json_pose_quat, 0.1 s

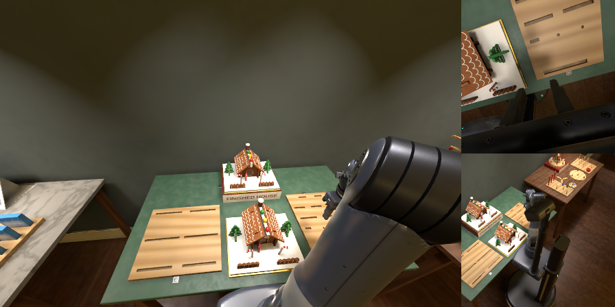R 323 -282 241, 0 0 -100, -2 -100 0, 40. Base. Camera 28 143 782, 81 -9 -59, -11 -99 0
{"arm": {"position": [0.323, -0.282, 0.241], "rotation": [0.000, 1.000, -0.011, 0.001], "gripper": 0.040}, "base": [0.000, 0.000, 0.000]}

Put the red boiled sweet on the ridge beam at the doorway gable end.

{"done": true}
